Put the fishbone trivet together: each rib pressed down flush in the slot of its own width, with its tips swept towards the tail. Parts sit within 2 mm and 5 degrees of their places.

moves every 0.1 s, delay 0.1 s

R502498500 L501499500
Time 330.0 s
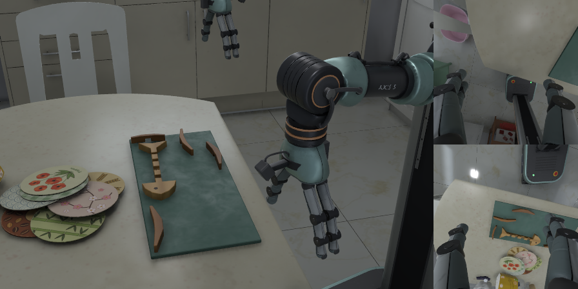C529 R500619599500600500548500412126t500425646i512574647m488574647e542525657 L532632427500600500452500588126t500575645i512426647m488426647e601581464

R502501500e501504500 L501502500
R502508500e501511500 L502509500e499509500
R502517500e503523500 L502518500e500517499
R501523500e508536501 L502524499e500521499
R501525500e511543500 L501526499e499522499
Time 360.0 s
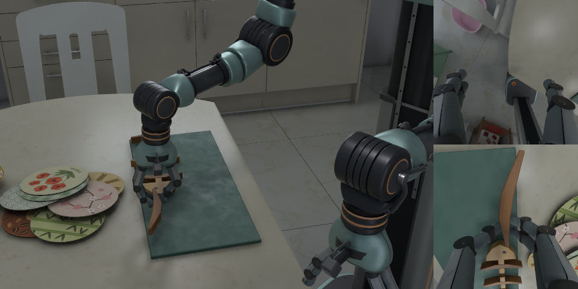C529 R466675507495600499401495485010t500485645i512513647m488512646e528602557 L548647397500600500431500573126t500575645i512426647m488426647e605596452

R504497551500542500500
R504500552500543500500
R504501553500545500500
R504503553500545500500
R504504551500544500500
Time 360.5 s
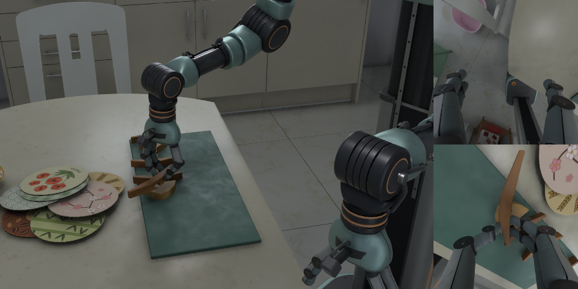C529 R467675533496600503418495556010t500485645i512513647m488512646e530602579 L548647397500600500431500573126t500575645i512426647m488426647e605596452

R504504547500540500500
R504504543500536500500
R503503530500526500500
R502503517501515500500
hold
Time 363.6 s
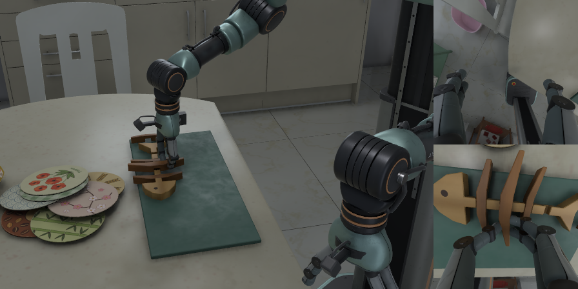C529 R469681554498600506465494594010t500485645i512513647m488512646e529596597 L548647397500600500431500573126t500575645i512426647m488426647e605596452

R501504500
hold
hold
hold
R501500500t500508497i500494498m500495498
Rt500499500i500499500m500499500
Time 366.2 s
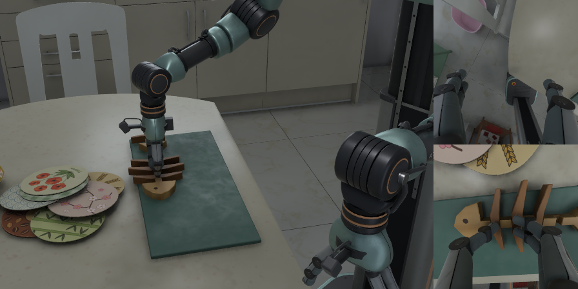C529 R462681546500600499483501598024t500479645i512520646m488520646e523597590 L548647397500600500431500573126t500575645i512426647m488426647e605596452

R500487512500501500500t500511496i500492497m500492497
R499483523501503500500t500515494i500488496m500489496
R498485539502505500500t500497502i500500501m500500501
R497490548502507500500t500497502i500502501m500502501
R496495553502508501500t500491504i500506503m500505503
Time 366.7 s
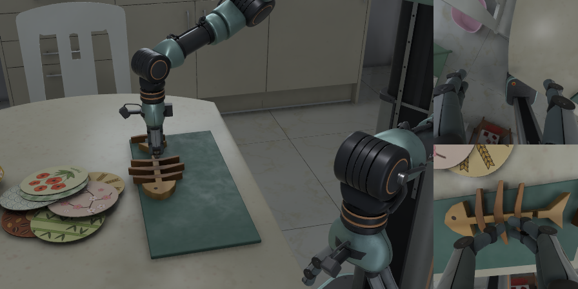C529 R461675558500600500488500599008t500488643i512513645m488513645e522592600 L548647397500600500431500573126t500575645i512426647m488426647e605596452

R495499553502508501500
R495502554502508500500i500502501
R496503553502508500500
R497503550502507500500
R497503545502506500500
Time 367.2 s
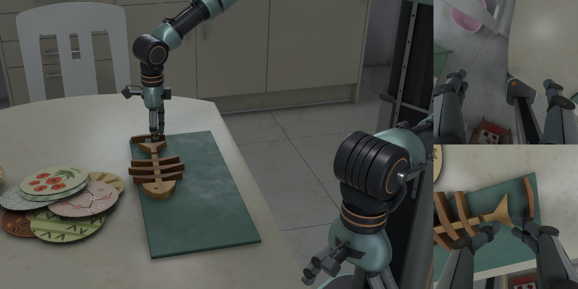C529 R458676585500600504502496600018t500482645i512517647m488517647e518578616 L547647397500600500431500573126t500575645i512426647m488426647e605596452

R498502530501504500500
R499502517501503500500
R501501506
hold
hold
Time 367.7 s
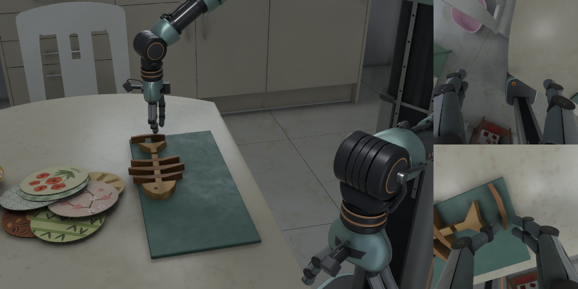C529 R457677597501600505508495600018t500482645i512517647m488517647e517574619 L548647397500600500431500573126t500575645i512426647m488426647e605596451

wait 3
R501499500
hold
hold
R501504500
R501509500500501501500
R501512499
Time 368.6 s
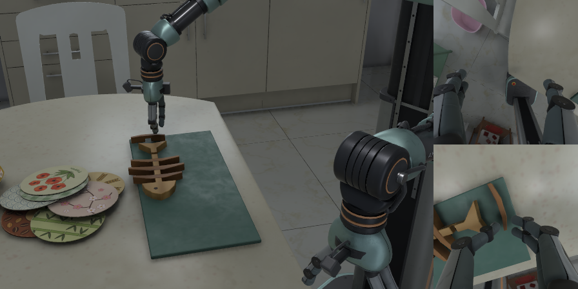C529 R457678597501600506508494600018t500482645i512517647m488517647e517574619 L548647397500600500431500573126t500575645i512426647m488426647e605596452

R501512499
R502510500
R502506500
R501502500
hold
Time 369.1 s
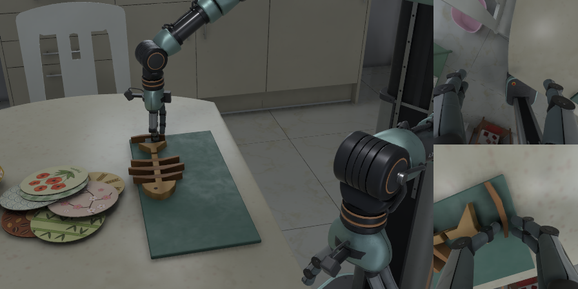C529 R457684596500600505509495599018t500482645i512517647m488517647e518580615 L547647397500600500431500573126t500575645i512426647m488426647e605596452

hold
hold
Rt500505500i500495500m500495500
hold
Rt500505500i500495500m500495500
Rt500505500i500495500m500495500
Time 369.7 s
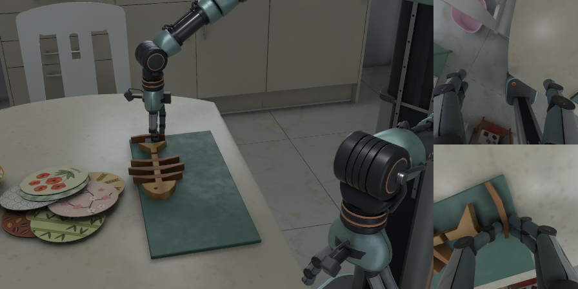C529 R457684596500600506509495599010t500486645i512513647m488513647e518580614 L548647397500600500431500573126t500575645i512426647m488426647e605596452

Rt500505500i500495500m500495500
Rt500500499i500495500m500494500
Rt500503498i500497498m500497498
Rt500509495i500493496m500493496
Rt500516493i500491495m500491495
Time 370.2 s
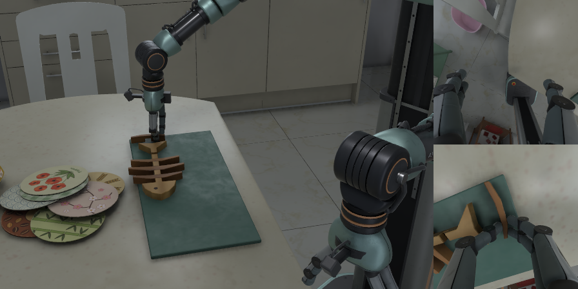C529 R457684596500600506509494599006t500487645i512510647m488509647e518580614 L548647397500600500431500573126t500575645i512426647m488426647e605596452

Rt500516493i500490496
Rm500491496
Rt500514494
Ri500489495m500490496
hold
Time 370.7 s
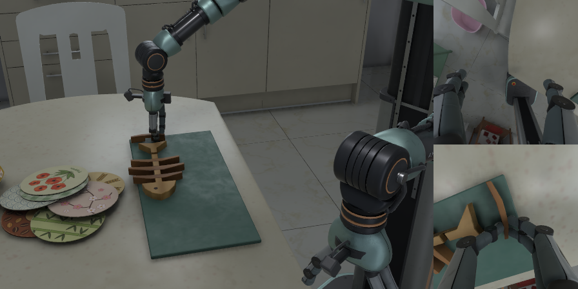C529 R457684596500600506509494599003t500489645i512510646m488510646e518580614 L548647397500600500431500573126t500575645i512426647m488426647e605596452

hold
R501493500
R501486500
R501480500500498500500
R501478499500494500500
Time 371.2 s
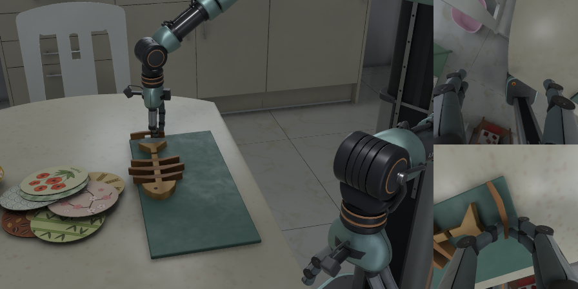C529 R457681596500600506508494599003t500489645i512510646m488510646e518578616 L547647397500600500431500573126t500575645i512426647m488426647e605596452

R500481495500484500500
R500486492500474500500
R500493489500466500500
R499497488500461500500
R499499488500459500500
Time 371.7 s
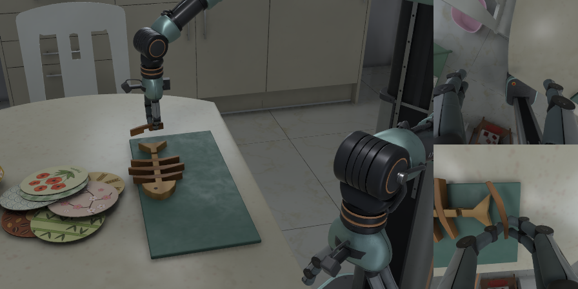C529 R456674593498600505468494595003t500489645i512510646m488510646e516572621 L548647397500600500431500573126t500575645i512426647m488426647e605596452

R499499489500459500500
R499499488499458500500
R499498488500459500500
R499498488500459500500
R499499488500459500500
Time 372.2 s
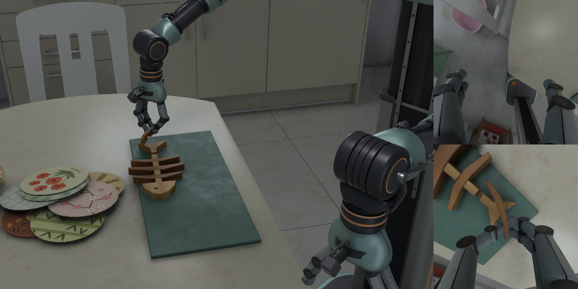C529 R455674587495600503413494549003t500489645i512510646m488510646e517574619 L548647397500600500431500573126t500575645i512426647m488426647e605596452

R498499488500459500500
R498499489500459500500
R499499489500459500500
R499499488500459500500
R499498488500459500500
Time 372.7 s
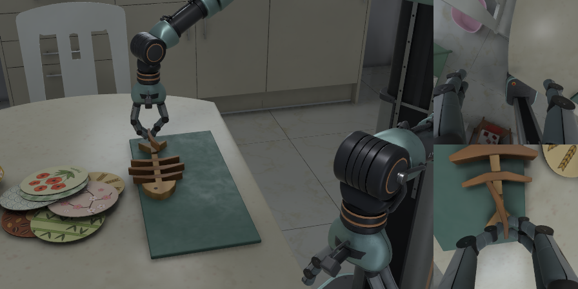C529 R453675580495600499403495478003t500489645i512510646m488510646e517577616 L548647397500600500431500573126t500575645i512426647m488426647e605596452

R498498489500459500500
R499499488500458500500
R499501488500459500500
R498502489500459500500
R498503489500460500500
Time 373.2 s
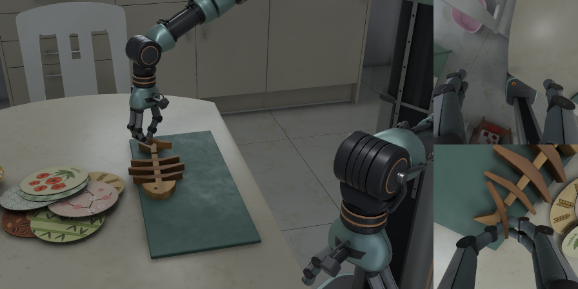C529 R452675574498600496442495418003t500489645i512510646m488510646e516581612 L548647397500600500431500573126t500575645i512426647m488426647e605596452

R499504489500462500500
R499504490500466501500
R500503493500475501500
R501502496500487500500
R501501498500495500500
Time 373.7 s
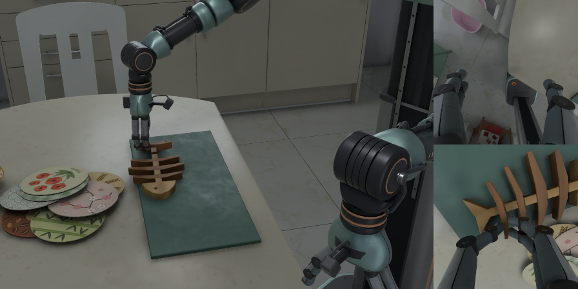C529 R451677570500600495495495400003t500489645i512510646m488510646e516585606 L547647397500600500431500573126t500575645i512426647m488426647e605596452

R501500500
hold
R501499501500500500500
hold
hold
hold
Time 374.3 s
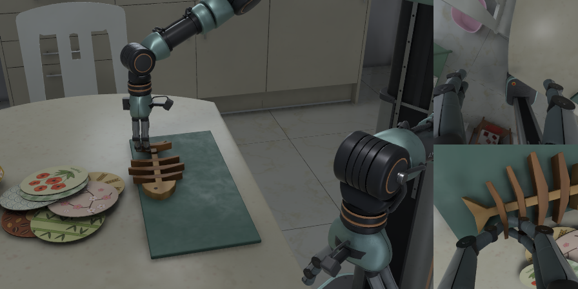C529 R451678570500600495498495400003t500489645i512510646m488510646e515586605 L548647397500600500431500573126t500575645i512426647m488426647e605596452

R501501500
R502503500500501500500
R502506500
R501507500
R501506500
R502505500
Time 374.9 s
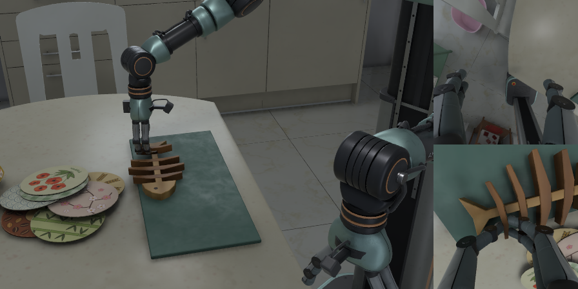C529 R451680569500600495497495400003t500489645i512510646m488510646e516587603 L548647397500600500431500573126t500575645i512426647m488426647e605596452

R501504500
R501504500
hold
hold
hold
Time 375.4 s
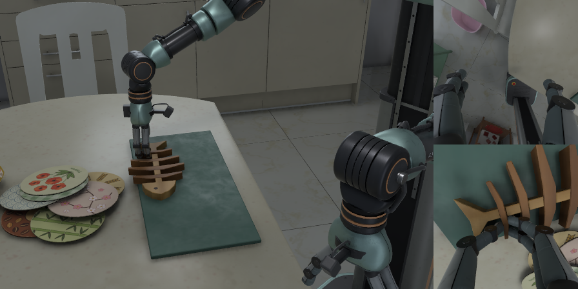C529 R451683569501600495497495400003t500489645i512510646m488510646e516588601 L548647397500600500431500573126t500575645i512426647m488426647e605596452

R501500500t500507497i500494498m500495498
Rt500501500i500499500m500499500
Rt500498500i500501500m500502500
R501497500t500497500i500503500m500503500
R501494500t500497499i500504499m500504499
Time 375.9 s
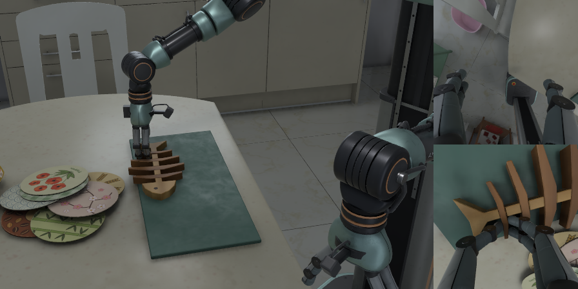C529 R451684569501600495497495400007t500487645i512512647m488511647e516588601 L548647397500600500431500573126t500575645i512426647m488426647e605596452

R502491501t500497500m500504500
R504488502501498501500i500503500
R506487505502495501500t500498500
R510490508503490500500t500498500m500502500
R513495510504487500500
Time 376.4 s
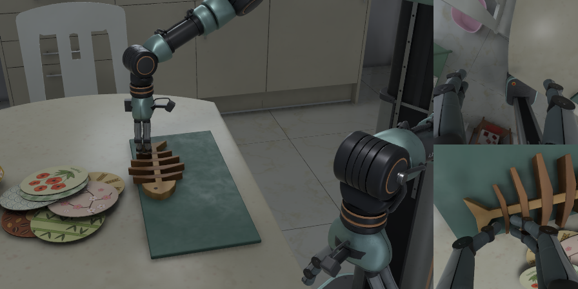C529 R452679571500600497502497400014t500484645i512516646m488515646e516586605 L548647397500600500431500573126t500575645i512426647m488426647e605596452

R512500509504488501500
R510503508503490501500
R506505504
R503506501501498500500
R501504500
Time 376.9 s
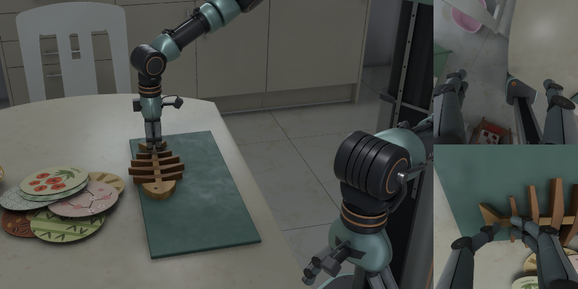C529 R457681575499600502518502402016t500483645i512516646m488517646e519586608 L548647397500600500431500573126t500575645i512426647m488426647e605596452

R501502500500500500500
Ri500502501
Rm500501501
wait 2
R501496501t500489500i500513501m500512501
R501488500t500482500i500521501m500519501
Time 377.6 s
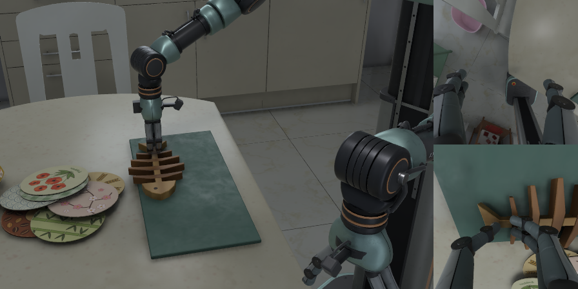C529 R457681574499600502518502402016t500483645i512515646m488516646e519586607 L548647397500600500431500573126t500575645i512426647m488426647e605596452

R501477497t500486500i500517500m500516500
R502467494499500500500t500494500i500507500m500507500
R504461490i500500499m500500499
R504461486i500498500m500498500
R504467484i500498500
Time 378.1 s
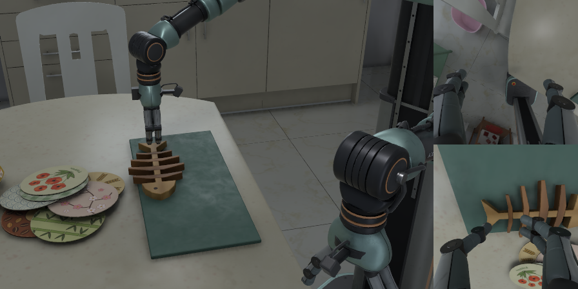C529 R457667571499600501518501402047t500468645i512532646m488532646e515576616 L548647397500600500431500573126t500575645i512426647m488426647e605596452

R504473485499500499500
R503483490
R502490495
R502495497
hold
